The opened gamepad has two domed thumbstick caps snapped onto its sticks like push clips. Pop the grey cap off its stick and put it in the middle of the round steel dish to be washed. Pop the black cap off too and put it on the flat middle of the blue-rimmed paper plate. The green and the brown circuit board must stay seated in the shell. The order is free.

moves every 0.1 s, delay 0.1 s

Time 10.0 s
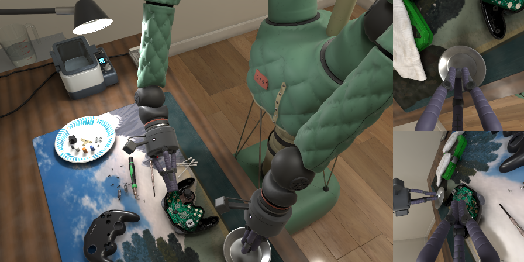C551 R488677356526539412409539490002e494582456 L531682322477595480462510592015e591553360

L501510501500500500516
hold
hold
hold
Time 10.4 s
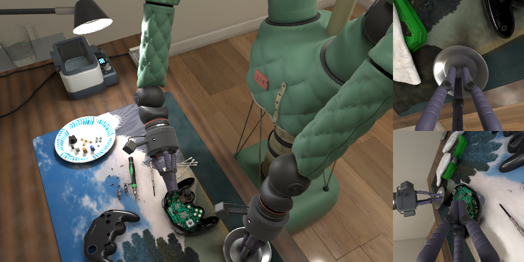C551 R488677356526539412409539490002e494582456 L531687322477595479461511592015e590557359

hold
hold
hold
hold
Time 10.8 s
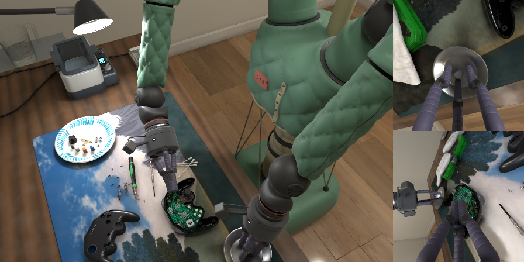C551 R488677356526539412409539490002e494582456 L531687322477595479461511592031e589557359

L500492502
L499484502
L496472506
L492464514500500500492
L484460526
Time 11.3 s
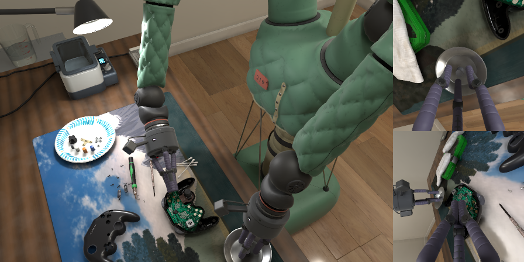C551 R488677356526539412409539490002e494582456 L530683322477595479461511592031e590554360

L475460537500499500500
L468464545
L464470550500499500500e489489527
L462476552500499500500
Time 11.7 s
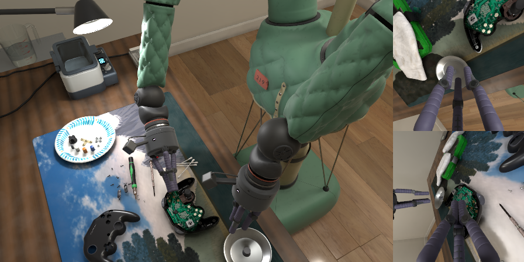C551 R488677356526539412409539490002e494582456 L523670332477595479461511591023e590546367

L461482553
L460489551500499501500
L462498547
L468507535
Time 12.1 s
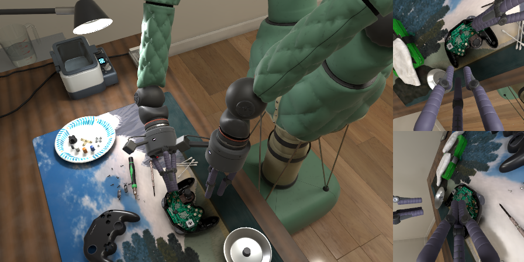C551 R488677356526539412409539490002e494582456 L510664350478595478460511591023e585544376

L477513522
L487512510
R501498501
hold
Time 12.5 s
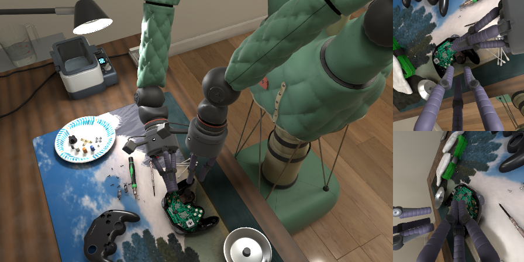C551 R488677356526539412409539490002e494582456 L501667359478595478459511591023e577548379

hold
hold
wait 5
R504503499 L498509498499500500500
R507508498 L495519496
